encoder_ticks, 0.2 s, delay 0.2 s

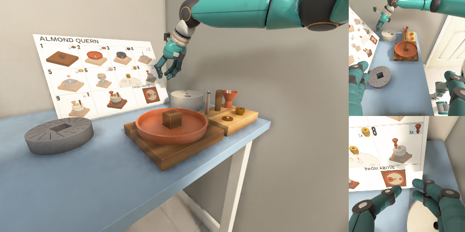R joints 82 63 -50 70 69 -59 109, 740 -334 932, 61 8 -79, 13 -99 0, 18, tips 0 -18 146, 12 17 147, -12 17 147. L joints 66 62 -3 108 -65 86 -116, 456 143 1130, 7 -83 -56, -100 -8 0, 126, tips 0 75 145, 12 -74 147, -12 -74 147. Torso joints 431. Base. Head -31 22. Camera 184 -47 1003, 80 -48 -37, -51 -86 0
2983,2759,1481,2847,2828,1378,3287,18,0,-18,146,12,17,147,-12,17,147,2802,2752,2013,3282,1312,3024,731,126,0,75,145,12,-74,147,-12,-74,147,431,0,0,2048,1696,2297

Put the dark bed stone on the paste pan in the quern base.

2984,2758,1480,2846,2827,1377,3288,17,0,-18,146,12,17,147,-12,17,147,2800,2753,2014,3282,1312,3023,729,126,0,75,145,12,-74,147,-12,-74,147,431,8,6,2032,1696,2297
